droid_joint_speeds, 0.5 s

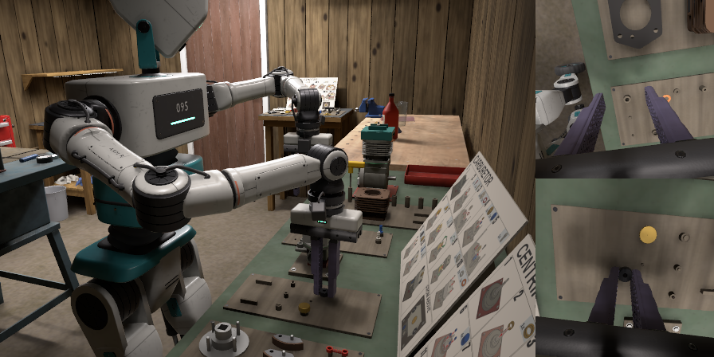R joints 73 23 -75 78 -107 94 145, 528 -116 27, -1 0 -100, -100 3 1, 18. L joints 104 64 -105 124 -86 84 -29, 372 264 96, 0 0 -100, 100 3 0, 58. Torso joints 391. Base. Camera 732 -863 480, -38 88 -28, 92 39 -3

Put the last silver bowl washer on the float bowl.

[-0.03, 0.02, -0.01, -0.04, -0.02, -0.05, -0.10, 0.79, 0.00, 0.00, 0.00, 0.00, 0.00, 0.00, 0.00, 0.55, 0.000, 0.000, 0.000, 0.000]
